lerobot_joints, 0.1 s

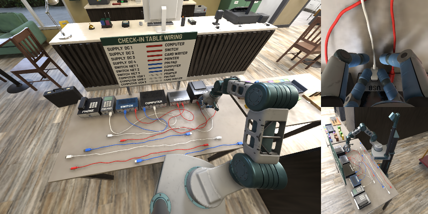R joints 58 -71 38 95 -3 34 -55, 615 -10 30, 21 10 -97, 32 93 17, 30, tips 0 -28 158, 28 0 157, 0 21 159, -20 0 159. Torso joints 578. Base. Head 16 54. Camera 10 183 721, 57 16 -81, 28 -96 0
{"j1.pos": 57.5, "j2.pos": -71.1, "j3.pos": 38.2, "j4.pos": 94.9, "j5.pos": -3.4, "j6.pos": 33.6, "j7.pos": -54.6, "grip.pos": 19, "thumb_x.pos": 0.0, "thumb_y.pos": -27.8, "thumb_z.pos": 157.5, "index_x.pos": 27.9, "index_y.pos": 0.0, "index_z.pos": 157.4, "middle_x.pos": 0.0, "middle_y.pos": 21.0, "middle_z.pos": 159.3, "ring_x.pos": -20.5, "ring_y.pos": 0.0, "ring_z.pos": 159.0, "t1.pos": 578.0, "forward.pos": 0.0, "left.pos": 0.0, "turn_left.pos": 0.0, "pan.pos": 16.0, "tilt.pos": 53.9}

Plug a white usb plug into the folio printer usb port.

{"j1.pos": 57.0, "j2.pos": -70.7, "j3.pos": 38.3, "j4.pos": 94.2, "j5.pos": -3.4, "j6.pos": 34.1, "j7.pos": -54.5, "grip.pos": 9, "thumb_x.pos": 0.0, "thumb_y.pos": -27.9, "thumb_z.pos": 157.5, "index_x.pos": 28.0, "index_y.pos": 0.0, "index_z.pos": 157.4, "middle_x.pos": 0.0, "middle_y.pos": 8.6, "middle_z.pos": 153.7, "ring_x.pos": -8.2, "ring_y.pos": 0.0, "ring_z.pos": 153.4, "t1.pos": 578.0, "forward.pos": 0.0, "left.pos": 0.0, "turn_left.pos": 0.0, "pan.pos": 15.9, "tilt.pos": 53.9}
